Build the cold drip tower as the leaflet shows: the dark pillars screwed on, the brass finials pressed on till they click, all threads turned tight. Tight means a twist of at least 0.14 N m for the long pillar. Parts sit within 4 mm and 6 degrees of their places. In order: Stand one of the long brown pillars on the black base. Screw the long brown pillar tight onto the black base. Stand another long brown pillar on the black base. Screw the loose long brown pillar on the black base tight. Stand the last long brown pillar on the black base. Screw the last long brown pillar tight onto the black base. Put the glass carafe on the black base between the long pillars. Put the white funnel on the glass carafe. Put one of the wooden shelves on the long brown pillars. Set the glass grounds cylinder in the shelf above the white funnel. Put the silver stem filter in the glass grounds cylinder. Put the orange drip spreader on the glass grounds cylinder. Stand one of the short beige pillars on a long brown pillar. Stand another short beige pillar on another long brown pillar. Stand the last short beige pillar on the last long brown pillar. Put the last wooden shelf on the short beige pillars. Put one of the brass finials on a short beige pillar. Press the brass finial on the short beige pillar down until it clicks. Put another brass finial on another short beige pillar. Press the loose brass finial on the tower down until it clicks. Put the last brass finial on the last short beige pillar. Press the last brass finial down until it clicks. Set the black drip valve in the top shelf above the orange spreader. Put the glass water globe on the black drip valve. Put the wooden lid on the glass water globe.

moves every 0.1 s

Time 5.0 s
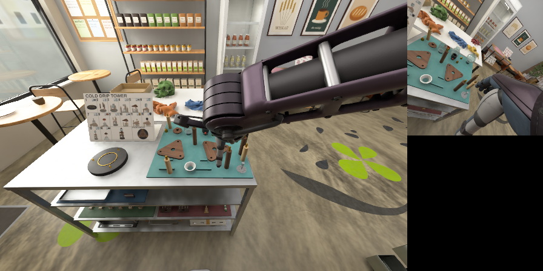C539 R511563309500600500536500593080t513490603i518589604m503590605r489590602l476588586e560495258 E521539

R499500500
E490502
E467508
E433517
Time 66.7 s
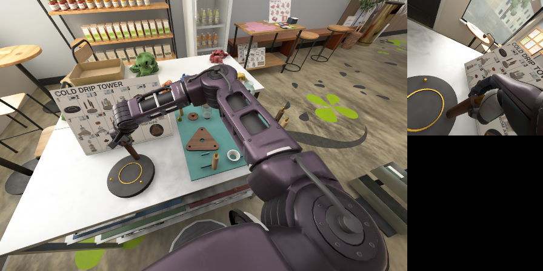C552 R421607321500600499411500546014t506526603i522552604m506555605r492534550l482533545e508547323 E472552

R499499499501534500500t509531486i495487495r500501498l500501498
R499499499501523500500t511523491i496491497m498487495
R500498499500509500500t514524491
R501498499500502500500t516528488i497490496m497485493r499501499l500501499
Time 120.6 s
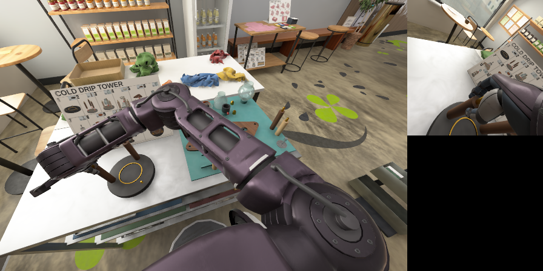C552 R404606294500600500430500571018t512523604i520553605m505556605r491535547l482535543e481552308 E472552

R501499500500485499500t498497500i500503500m500503500
R501500499500464499500t498495500i500505500m500504500e522510515
R502500499500452500500m500504500
R501500500500449501500t501502500i500501500m500498500r499499504l500499504
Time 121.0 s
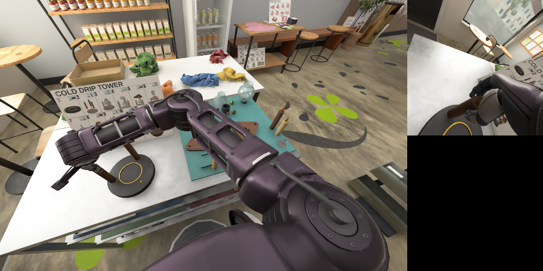C552 R404607294501600500406501534026t511519604i520557605m505560605r493534548l482535544e488557313 E472552

R500500500499457501500t502506500i500495500m500495500r499499507l500498506
R499499499499469501500
R499499499500480501500t501505500i500495500m500495500
R500499499500490500500t501508498i499497499m500496498
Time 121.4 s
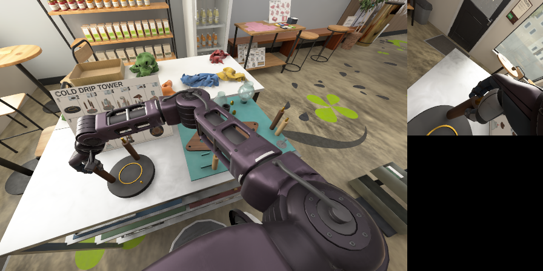C552 R404607294500600500401500485020t513522605i520554606m505556606r492533555l482532550e491558315 E472552

R500499499500496500500t501520493i498492497m500492496r500501498l501501498
Rt502530487i498486494m500486493r500500497
R500499499500499500500t502530486
R499499499500500500500t502531486i498485494m500485493r500500498l501500498
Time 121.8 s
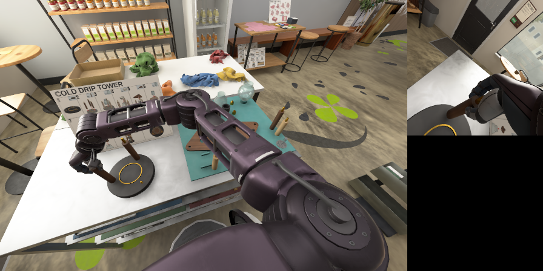C552 R404607295500600500402500481016t514525604i521553605m505555605r492534553l482533548e491558315 E472552

R499499498500510500500r500500498
R499499498500524500500t501529487i497486495r500500498l500500498
R499499498500532500500t502528488m498486494r500500498l500500498
R499499499501534500500t504526489i497489496m498486494r500500498
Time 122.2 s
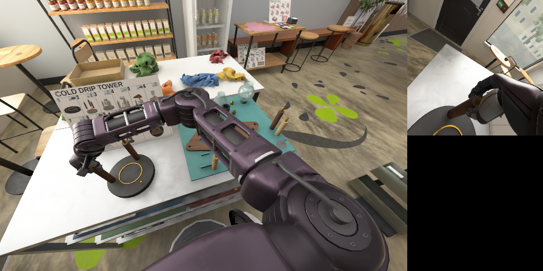C552 R404607294500600500401500510016t509525604i521551605m506556605r492533551l482533546e490557315 E472552

R499499500501534500500t507524491i497491497m498486495r500500498l500500498
R500499501500534500500t510522492i498493498m500487495r500501498
R500499501500525500500t511520493i498494498
R500499500501511500500t512519494m499488495l500501499
